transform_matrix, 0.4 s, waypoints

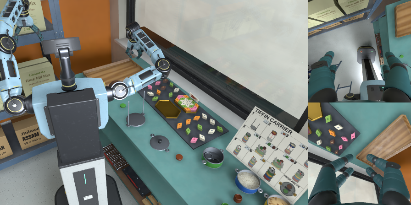R 449 -445 302, 29 -17 -94, 54 84 1, 29, tips 19 -22 131, 19 23 131, -19 23 131, -19 -23 131. L 511 164 439, 0 0 -100, 0 -100 0, 112, tips 19 66 131, 19 -66 131, -19 -66 131, -19 66 131. Base. Camera -946 9 1083, 71 -32 -62, -35 -93 8
right matrix: -0.788 0.542 0.292 0.449 0.513 0.840 -0.175 -0.445 -0.340 0.012 -0.940 0.302; gripper: 0.029; thumb: 0.019 -0.022 0.131; index: 0.019 0.023 0.131; middle: -0.019 0.023 0.131; ring: -0.019 -0.023 0.131
left matrix: 1.000 0.000 -0.002 0.511 0.000 -1.000 0.000 0.164 -0.002 0.000 -1.000 0.439; gripper: 0.112; thumb: 0.019 0.066 0.131; index: 0.019 -0.066 0.131; middle: -0.019 -0.066 0.131; ring: -0.019 0.066 0.131
base: 0.000 0.000 0.000

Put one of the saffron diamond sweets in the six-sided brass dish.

right matrix: -0.520 0.841 0.147 0.356 0.810 0.541 -0.227 -0.586 -0.270 0.002 -0.963 0.253; gripper: 0.032; thumb: 0.019 -0.024 0.131; index: 0.019 0.024 0.131; middle: -0.019 0.024 0.131; ring: -0.019 -0.024 0.131
left matrix: 1.000 -0.001 -0.002 0.511 -0.001 -1.000 0.000 0.164 -0.002 0.000 -1.000 0.439
